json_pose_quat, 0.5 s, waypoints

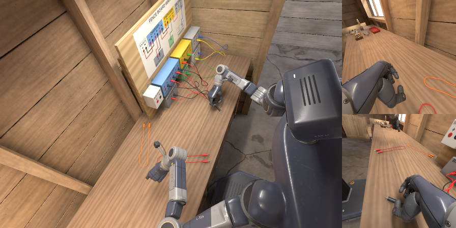R 388 -397 43, -37 24 -90, 55 83 0, 10, tips 17 29 106, 18 65 108, 6 43 74, -10 41 66, -21 39 60. L 554 197 114, 42 -13 -90, -30 -95 0, 10, tips 18 -29 106, 17 -65 108, 7 -43 74, -10 -40 66, -21 -39 59. Base. Camera 201 355 1047, 37 -46 -81, -89 -44 -16
{"right": {"position": [0.388, -0.397, 0.043], "rotation": [0.216, -0.280, -0.933, -0.063], "gripper": 0.010, "thumb": [0.017, 0.029, 0.106], "index": [0.018, 0.065, 0.108], "middle": [0.006, 0.043, 0.074], "ring": [-0.010, 0.041, 0.066], "little": [-0.021, 0.039, 0.060]}, "left": {"position": [0.554, 0.197, 0.114], "rotation": [0.035, 0.963, -0.149, 0.222], "gripper": 0.010, "thumb": [0.018, -0.029, 0.106], "index": [0.017, -0.065, 0.108], "middle": [0.007, -0.043, 0.074], "ring": [-0.010, -0.040, 0.066], "little": [-0.021, -0.039, 0.059]}, "base": [0.000, 0.000, 0.000]}

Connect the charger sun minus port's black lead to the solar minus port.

{"right": {"position": [0.381, -0.389, -0.005], "rotation": [0.215, -0.284, -0.932, -0.067], "thumb": [0.018, 0.029, 0.106], "middle": [0.007, 0.043, 0.074], "ring": [-0.010, 0.041, 0.067]}, "left": {"position": [0.555, 0.197, 0.114], "middle": [0.007, -0.044, 0.075], "ring": [-0.010, -0.040, 0.065]}}
